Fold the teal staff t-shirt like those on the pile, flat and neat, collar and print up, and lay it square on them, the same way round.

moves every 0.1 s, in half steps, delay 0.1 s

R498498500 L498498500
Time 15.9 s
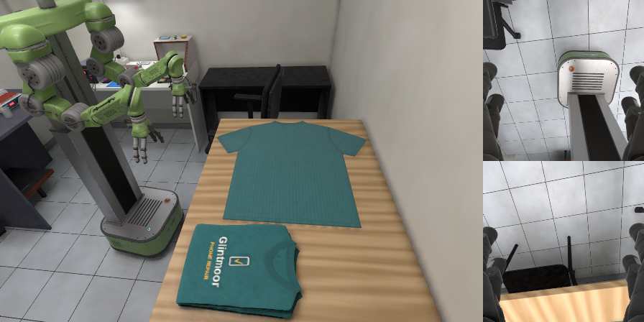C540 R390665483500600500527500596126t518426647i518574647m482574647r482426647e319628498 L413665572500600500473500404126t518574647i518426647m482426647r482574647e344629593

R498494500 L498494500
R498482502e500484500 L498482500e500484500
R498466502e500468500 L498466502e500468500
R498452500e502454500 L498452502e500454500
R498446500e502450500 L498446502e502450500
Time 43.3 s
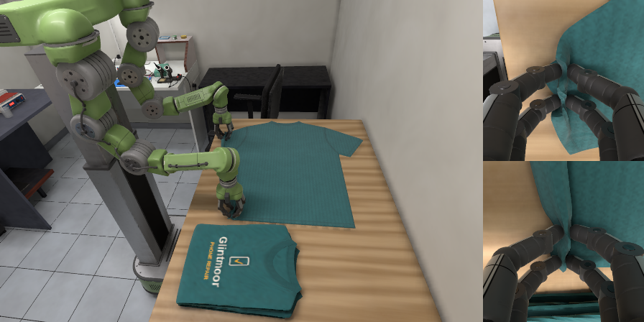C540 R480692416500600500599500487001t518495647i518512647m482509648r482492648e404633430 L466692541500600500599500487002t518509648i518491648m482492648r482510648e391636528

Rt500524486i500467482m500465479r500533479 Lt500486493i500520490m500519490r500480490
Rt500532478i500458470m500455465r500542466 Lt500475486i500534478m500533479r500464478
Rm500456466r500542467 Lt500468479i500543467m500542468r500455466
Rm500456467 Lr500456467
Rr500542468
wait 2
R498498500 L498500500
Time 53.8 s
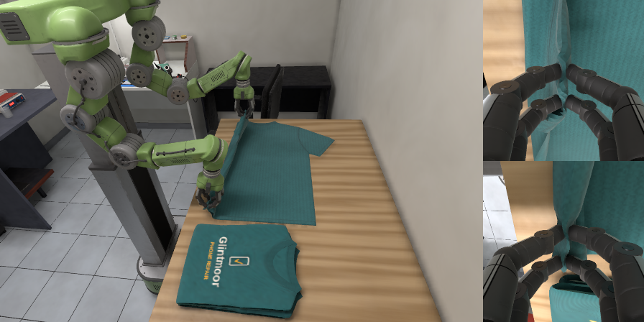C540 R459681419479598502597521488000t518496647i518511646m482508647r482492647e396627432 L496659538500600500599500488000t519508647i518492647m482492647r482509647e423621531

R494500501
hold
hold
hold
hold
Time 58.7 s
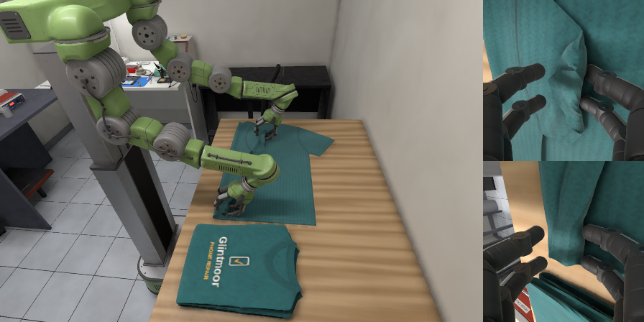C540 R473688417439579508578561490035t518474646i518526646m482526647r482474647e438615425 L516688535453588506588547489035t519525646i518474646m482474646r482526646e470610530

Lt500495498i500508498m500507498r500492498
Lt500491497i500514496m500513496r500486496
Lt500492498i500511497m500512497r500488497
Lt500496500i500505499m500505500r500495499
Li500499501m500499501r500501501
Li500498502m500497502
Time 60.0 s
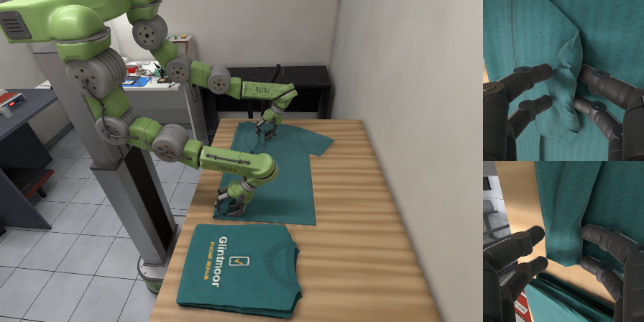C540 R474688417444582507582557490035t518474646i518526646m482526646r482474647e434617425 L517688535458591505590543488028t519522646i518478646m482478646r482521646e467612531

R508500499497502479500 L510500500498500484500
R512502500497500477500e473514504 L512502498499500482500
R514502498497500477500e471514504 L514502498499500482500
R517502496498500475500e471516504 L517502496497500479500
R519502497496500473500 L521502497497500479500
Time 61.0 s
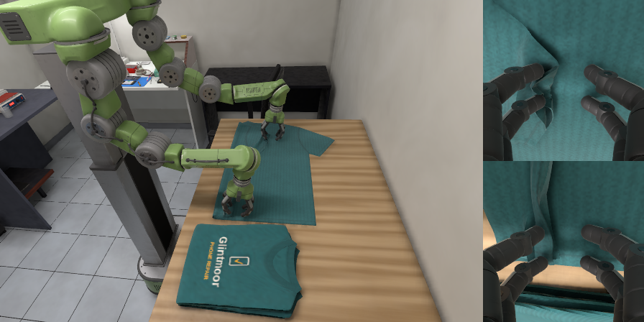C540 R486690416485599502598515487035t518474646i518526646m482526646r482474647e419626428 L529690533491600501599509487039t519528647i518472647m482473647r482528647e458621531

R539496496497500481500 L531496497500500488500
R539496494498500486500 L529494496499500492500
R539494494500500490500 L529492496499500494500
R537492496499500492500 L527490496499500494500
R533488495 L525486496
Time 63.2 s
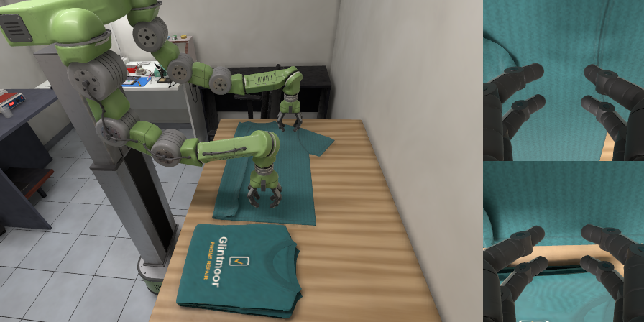C540 R511676413500600500599500487035t518474646i518526646m482526646r482474647e435623425 L548676531500600500599500487039t519528647i518472647m482473647r482528647e471613530

Re508520499 Le506522499
Re506516499 Le506518499
Re506512499 Le506512499
Re506508499 Le506508499
Re506506499 Le506506499
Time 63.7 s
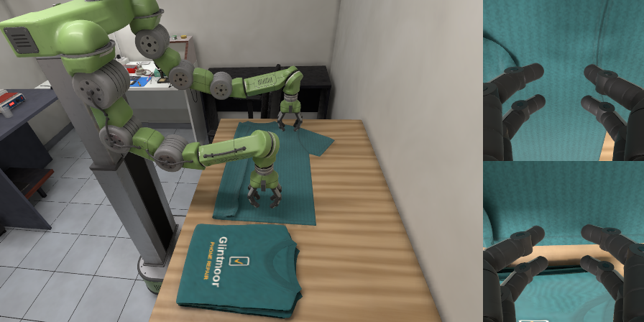C540 R511676413500600500599500487035t518474646i518526646m482526646r482474647e435627425 L549676531500600500599500487039t519528647i518472647m482473647r482528647e471618530

Re506504499 Le506504499
Re504504499 Le506502499
Le506508501
hold
hold
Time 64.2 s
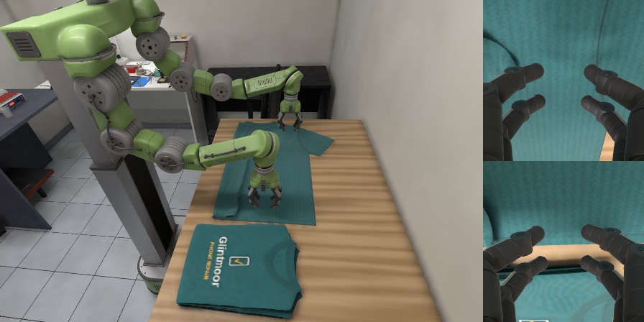C540 R511676413500600500599500487035t518474646i518526646m482526646r482474647e436629425 L548676531500600500599500487039t519528647i518472647m482473647r482528647e471620530

R498498500
hold
hold
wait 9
B502500500
B509500500
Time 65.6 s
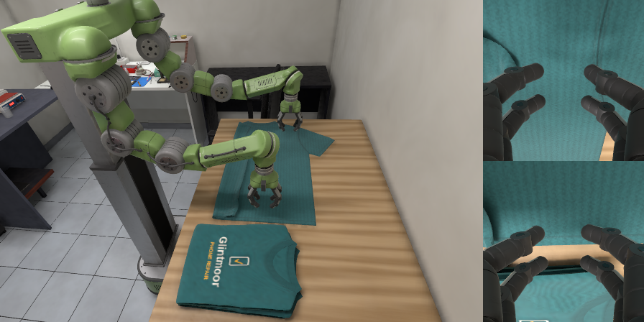C540 R511676413500600500599500487035t518474646i518526646m482526646r482474647e436629425 L549676531500600500599500487039t519528647i518472647m482473647r482528647e471620530

B519501500
B530502500
B539502500
B544502500
B544503500
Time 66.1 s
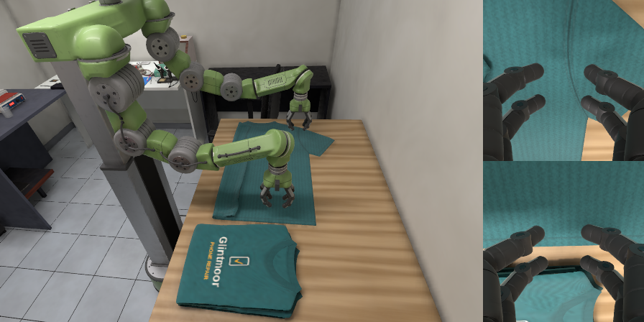C540 R527676412500600500599500487035t518474646i518526646m482526646r482474647e453629424 L565676530500600500599500487039t519528647i518472647m482473647r482528647e488620529

B541503500
B535502500
B526501500
B514501500
hold
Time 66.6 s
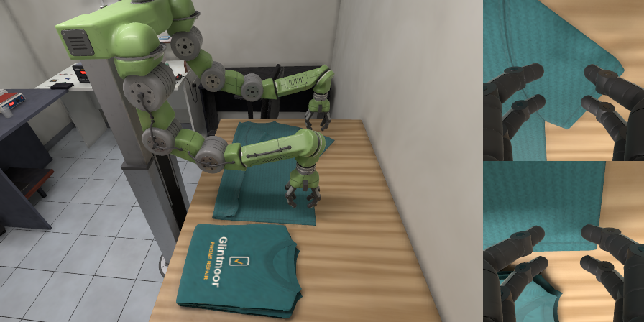C540 R544677411500600500599500487035t518474646i518526646m482526646r482474647e468629424 L582677529500600500599500487039t519528647i518472647m482473647r482528647e504621529

hold
hold
hold
hold
hold
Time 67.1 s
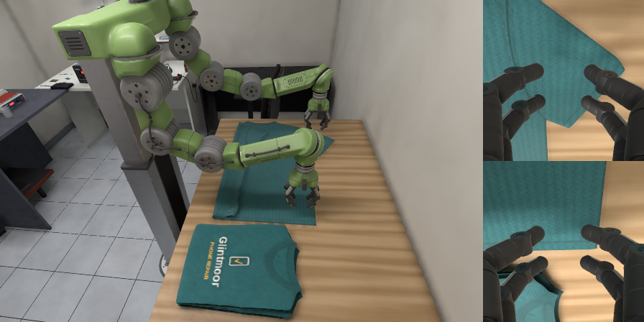C540 R543676411500600500599500487035t518474646i518526646m482526646r482474647e469629424 L581676529500600500599500487039t519528647i518472647m482473647r482528647e504620529

hold
hold
hold
R498502498 L498500498t500498500i500502500m500502500r500498500
R503508496 L507508495t500496499i500506499m500505499r500494499
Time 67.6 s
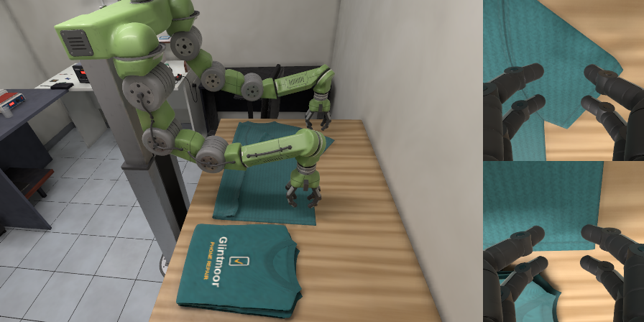C540 R544677411500600500599500487035t518474646i518526646m482526646r482474647e469629423 L582676529500600500599500487039t519527647i518473647m482473647r482528647e504620528

R505514495 L513514494t500498500i500502500m500502500r500498500
R507516493 L513516492
R507516493 L513516492
R505518493 L515516492
R505518493 L515518492
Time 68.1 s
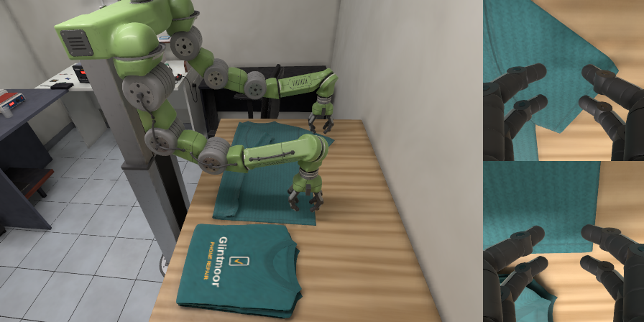C540 R546681409500600500599500487035t518474646i518526646m482526646r482474647e471630423 L586681527500600500599500487034t519525647i518475647m482475646r482525647e508617528

R505518493 L515518492
R505518493 L513516492
R505514493 L513514492
R503512492 L511512494
R503510494 L507508495
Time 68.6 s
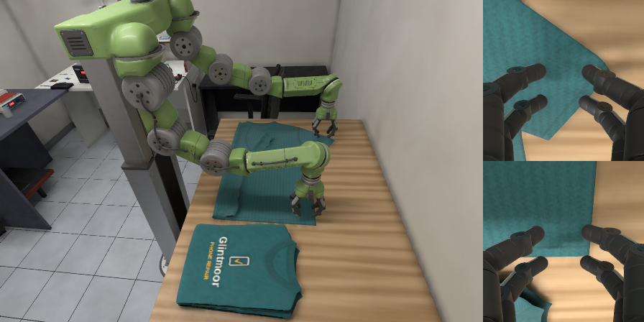C540 R548686407500600500599500487035t518474646i518526646m482526646r482474647e472631422 L591686525500600500599500487034t519525647i518475647m482475646r482525647e514612527

R500506498 L500504498
hold
hold
hold
hold
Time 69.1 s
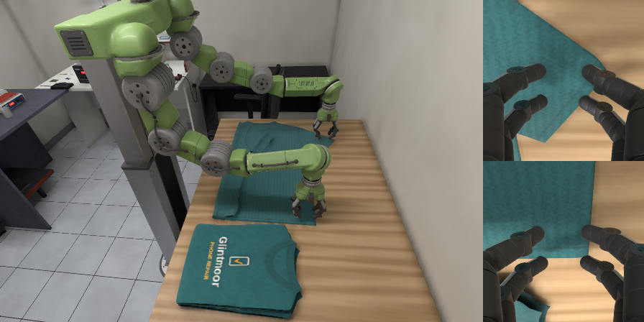C540 R548687407500600500599500487035t518474646i518526646m482526646r482474647e472631422 L591687525500600500599500487034t519525647i518475647m482475646r482525647e514612526

hold
R500502500 L498500500
R500506500 L498504500
R498508498 L498508500
R498510498 L498510502
R500512498500500498500 L500512502
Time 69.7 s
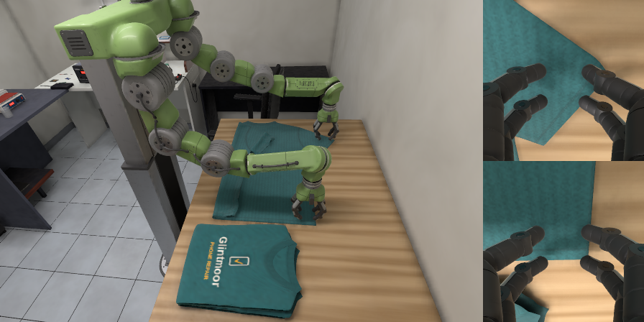C540 R549689407500600500599500487035t518474646i518526646m482526646r482474647e473632422 L592689525500600500599500487034t519525647i518475647m482475646r482525647e515610526

R500512498 L500512500
R500512498 L500512500
R500512498 L498510500
R500510500 L496506501e520460499
R498508500 L492504501e516464500
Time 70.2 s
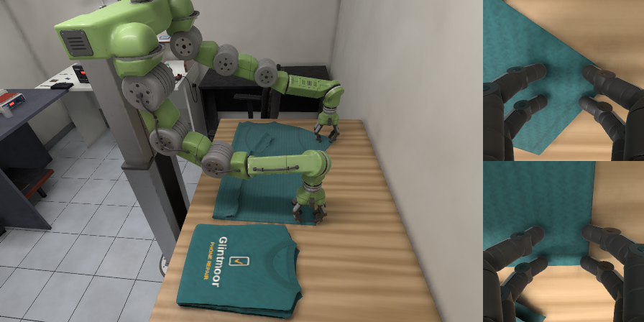C540 R549693406500600500599500487035t518474646i518526646m482526646r482474647e473633421 L593692525500600500599500487035t519525647i518475647m482475646r482525646e520602526

Le508480499
hold
hold
Rt500502500i500497500m500497500r500503500 Lt500497500i500503500m500502500r500498500
Rt500504500i500495500m500495500r500505500 Lt500494500i500505500m500504500r500495500
hold
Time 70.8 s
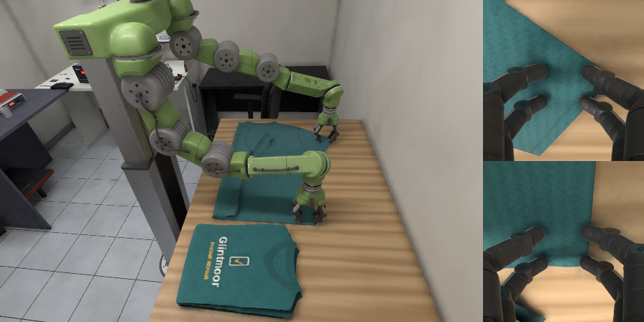C540 R549693406500600500599500487032t518476646i518524646m482524646r482476647e473633421 L593693525500600500599500487030t519523647i518477647m482476646r482524646e521599526

Rt500504500i500495500m500495500r500505500 Lt500494500i500505500m500504500r500495500
Rt500504500i500495500m500495500r500505500 Lt500494500i500505500m500504500r500496500
Rt500504500i500495500m500495500r500505500 Lt500494500i500505500m500504500r500496500
Rt500504500i500495500m500495500r500505500 Lt500494500i500505500m500504500r500496500
Rt500504500i500495500m500495500r500505500 Lt500494500i500505500m500504500r500496500
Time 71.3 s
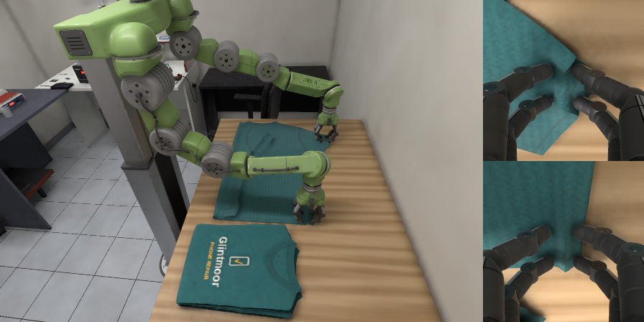C540 R549693406500600500599500487019t518481646i518517647m482517646r482482646e473633421 L593693525500600500599500488015t519514647i518482647m482481646r482518646e521599526

Rt500504500i500495500m500495500r500505500 Lt500494500i500505500m500504500r500496500
R498502500t500504500i500495500m500495500r500505500 Lt500494500i500505500m500504500r500496500
Rt500504500i500495500m500495500r500505500 Lt500494500i500505500m500504500r500496500
Rt500504500i500495500m500495500r500505500 Lt500494500i500505500m500504501r500496501
Rt500504500i500495500m500495500r500505500 Lt500494500i500505500m500504501r500496501
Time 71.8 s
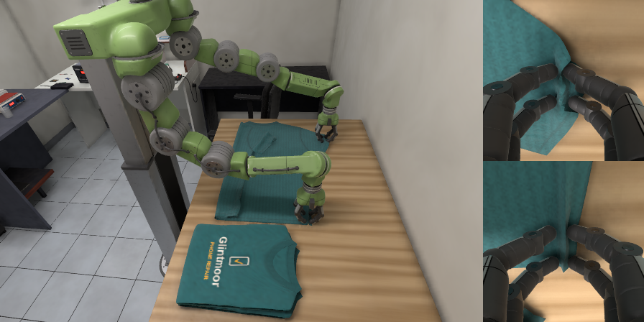C540 R549693406501600500599499487006t518488646i518510647m482510647r482489647e473633421 L593692525500600500599500488002t519505647i518487647m482487647r482512647e521599526

Rt500504500i500495500m500495500r500505500 Lt500495499i500506499m500505500r500496500
Rt500505500i500494500m500494500r500505500 Li500507499m500506500r500494500
Rt500505500i500494499m500493499r500506499 Lt500497499i500502499m500507500r500494500
Rt500506500i500493499m500492499r500507499 Lr500494500
Rt500505500i500492499m500492499r500502499 Lm500508499r500493499
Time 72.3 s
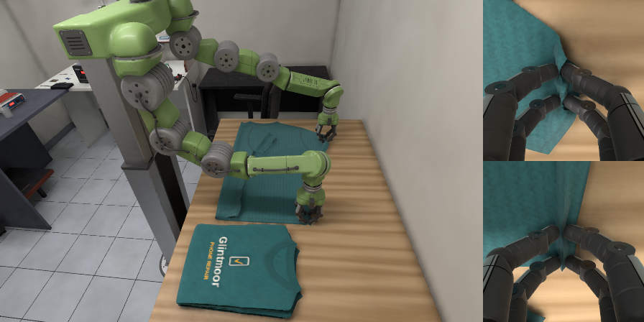C540 R549692406501600500599499487001t518490648i518508648m482508648r482490648e473633421 L593692525500600500599500487001t519504648i518487648m482490648r482508648e521599526

Rt500514494i500479490m500480490r500520491 Lm500503499r500492499
Rt500526485i500463476m500464476r500536478 Lt500486493i500520492m500520490r500481490
Rt500535477i500454462m500455463r500547465 Lt500475485i500535480m500535477r500466477
Ri500454463 Lt500467477i500545468m500546465r500457465
Rt500533478m500456464 Lt500468477
Rr500546466
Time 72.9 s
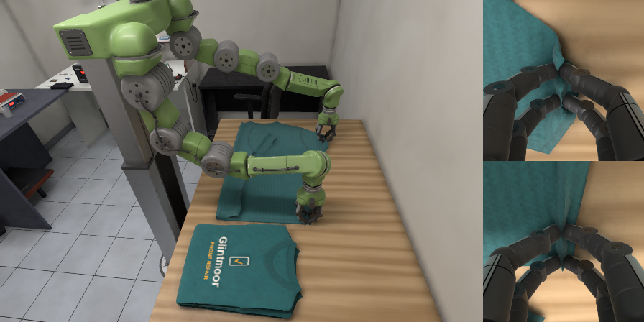C540 R549692406501600500599499487000t518491648i518507648m482506648r482490648e473633421 L593692525500600500599500487000t519503647i518487647m482491648r482507647e521599526

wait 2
R496496501500500500500 L496494501e506482499
R494488501498500498500 L496486501e516460500
R494484501499500496500 L494478501e516450498
R494482501501500494500 L492474501e512454500
R494486499501500496500 L492480499e506476499
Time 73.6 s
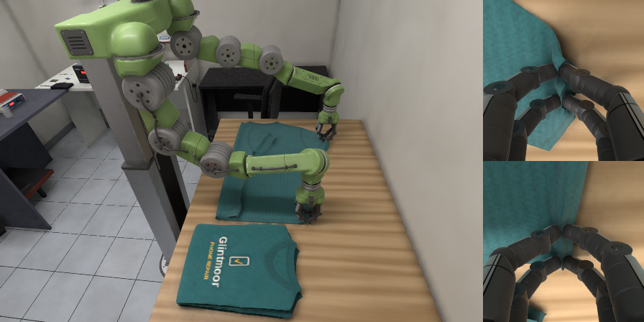C540 R549690406503600500599497487000t518491648i518507648m482506648r482490648e471633422 L593689525500600500599500487000t519503647i518487647m482491648r482507647e524588526

L492492499e502500500
R498498500
hold
L496498501
hold
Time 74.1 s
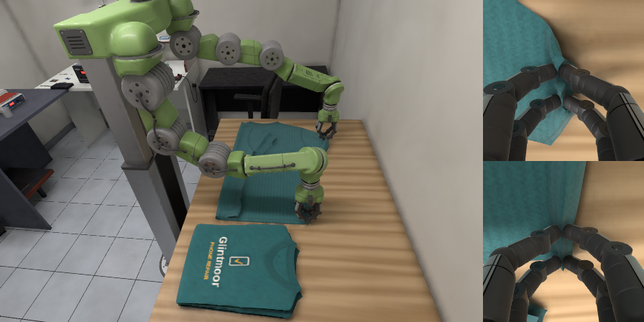C540 R549689406504600500599496487000t518491648i518507648m482506648r482490648e471633422 L592688525500600500599500487000t519503647i518487647m482491648r482507647e525587526

hold
hold
hold
hold
hold
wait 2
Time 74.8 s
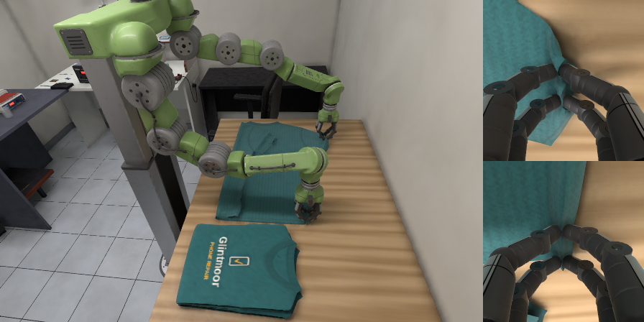C540 R549689406504600500599496487000t518491648i518507648m482506648r482490648e471633422 L592688525500600500599500487000t519503647i518487647m482491648r482507647e525587526

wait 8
L498496502500502500500
L502492502
L504488503502502502500e486550500
L503482505e480568499
L497478504e472570500
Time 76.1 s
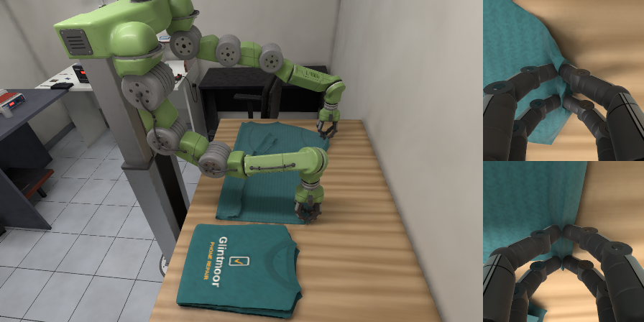C540 R549689406504600500599496487000t518491648i518507648m482506648r482490648e470633422 L594687525499600501599501486000t519503647i518487647m482491648r482507647e522595526

L490470502
L480468501
L476468498500498498500
L476470496r500457467
L482480497498498500500
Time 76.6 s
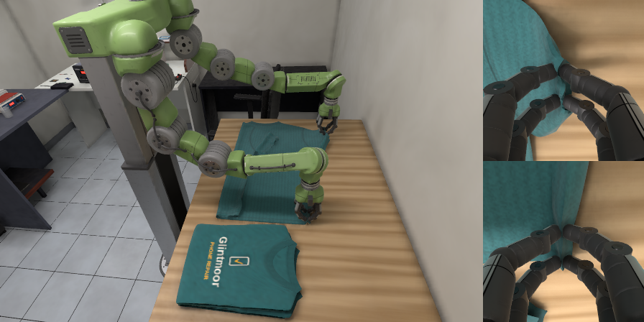C540 R549689406504600500599496487000t518491648i518507648m482506648r482490648e470632422 L591680526500600501599500487000t519503647i518487647m482491648r482507647e513611527

L490488498
hold
hold
hold
hold
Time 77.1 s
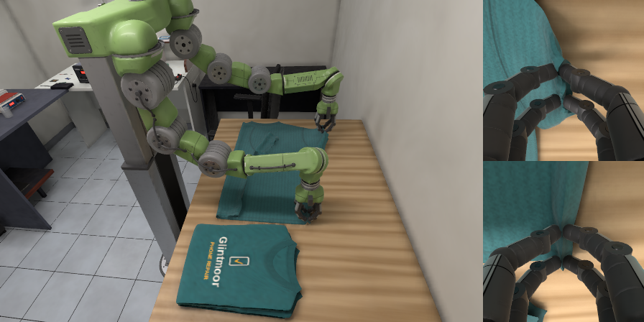C540 R549689406504600500599496487000t518491648i518507648m482506648r482490648e470632422 L590678525500600500599500487000t519503647i518487647m482491648r482507647e512612527

hold
hold
L496496499
hold
hold
L496498501
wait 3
